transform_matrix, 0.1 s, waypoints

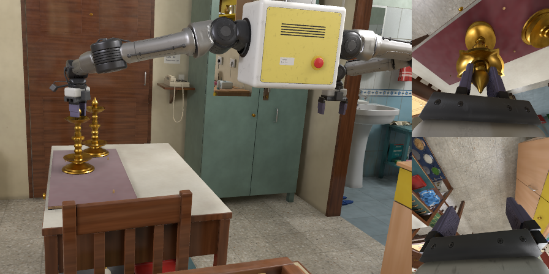R 260 -366 288, 0 0 -100, 0 -100 0, 94. L 345 711 248, 0 -1 -100, 82 -57 0, 29. Base. Camera -1295 629 560, 94 -26 -23, -25 -97 6
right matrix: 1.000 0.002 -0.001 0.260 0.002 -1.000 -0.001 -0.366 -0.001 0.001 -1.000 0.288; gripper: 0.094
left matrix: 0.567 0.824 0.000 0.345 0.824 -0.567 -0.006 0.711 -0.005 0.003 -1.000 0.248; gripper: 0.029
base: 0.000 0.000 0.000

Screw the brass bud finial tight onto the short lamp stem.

right matrix: 1.000 0.002 0.000 0.260 0.002 -1.000 -0.001 -0.365 0.000 0.001 -1.000 0.288
left matrix: 0.759 0.651 0.002 0.345 0.651 -0.759 0.001 0.713 0.002 0.001 -1.000 0.248; gripper: 0.042
